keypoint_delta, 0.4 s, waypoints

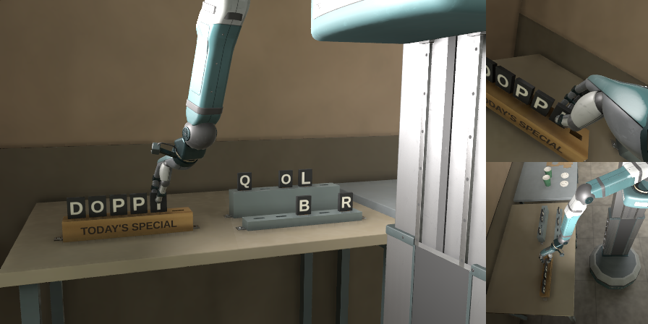R -220 258 1179, -34 94 7, -33 -19 92, 19, tips 15 29 125, 21 64 125, 4 63 125. Base. Camera 1153, 0 14 99, 100 0 0

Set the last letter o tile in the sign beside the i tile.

R508447508499504504490490530t501493499i500507500m500509500
